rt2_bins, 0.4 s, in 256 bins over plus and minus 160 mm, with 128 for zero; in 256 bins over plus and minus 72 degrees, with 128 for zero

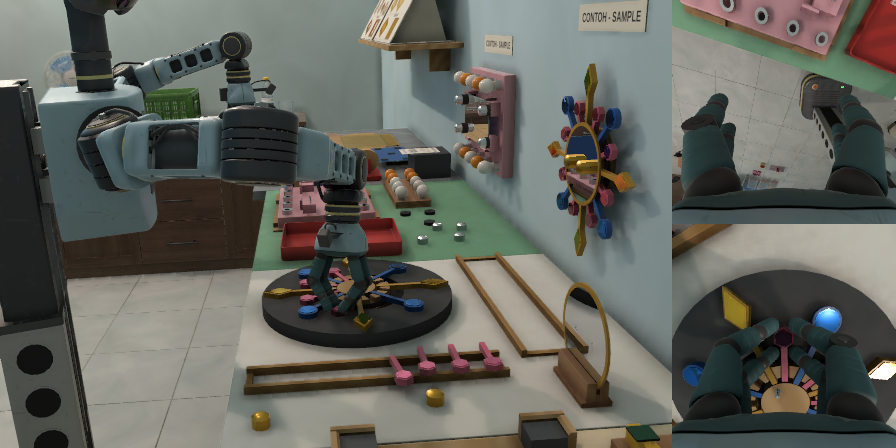R 383 -280 44, -15 -19 -97, -77 63 0, 9, tips 19 -13 131, 19 13 131, -19 13 131, -19 -14 131. L 383 395 227, 0 0 -100, 0 -100 0, 112, tips 19 66 131, 19 -66 131, -19 -66 131, -19 66 131. Base. Camera 53 -1240 488, 31 90 -29, 94 -34 -4

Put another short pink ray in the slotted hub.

0 128 127 146 128 128 128 216 128 125 128 128 131 128 128 131 128 128 125 128 128 128 128 128 128 128 0 128 128 128 128 128 128 128 128 128 128 128 128 128 128 128
